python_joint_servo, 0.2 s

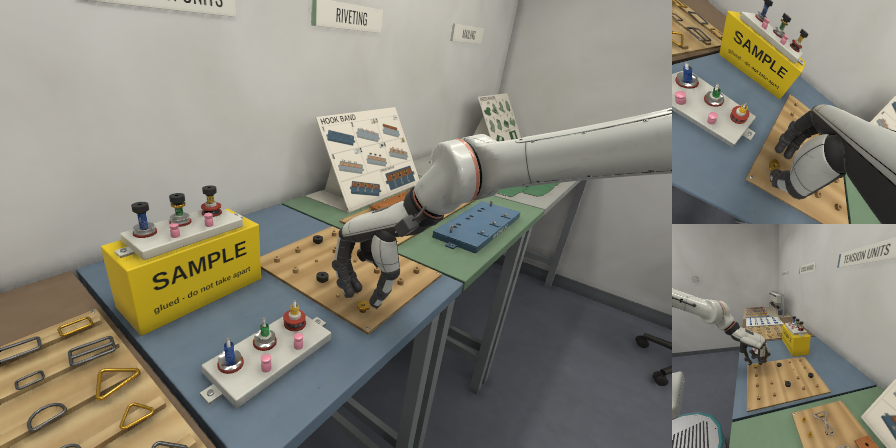R joints 24 -7 119 -1 37 -23, 548 -178 43, 0 0 -100, 96 -29 0, 30, tips 21 41 177, 33 92 178, 9 93 178, -14 57 93, -30 55 84. Torso joints 334. Camera 369 363 441, 37 -83 -42, -90 -43 5
arm.servo_j([0.425, -0.129, 2.082, -0.014, 0.642, -0.396])
arm.gripper.move(0.030)
arm.move_thumb(0.021, 0.041, 0.177)
arm.move_index(0.033, 0.092, 0.178)
arm.move_middle(0.009, 0.093, 0.178)
arm.move_ring(-0.014, 0.057, 0.093)
arm.move_little(-0.030, 0.055, 0.084)
torso.move(0.334)

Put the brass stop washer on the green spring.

arm.servo_j([0.422, -0.122, 2.097, -0.004, 0.616, -0.390])
arm.move_thumb(0.022, 0.040, 0.177)
arm.move_index(0.033, 0.093, 0.178)
arm.move_ring(-0.014, 0.057, 0.094)
arm.move_little(-0.030, 0.055, 0.085)
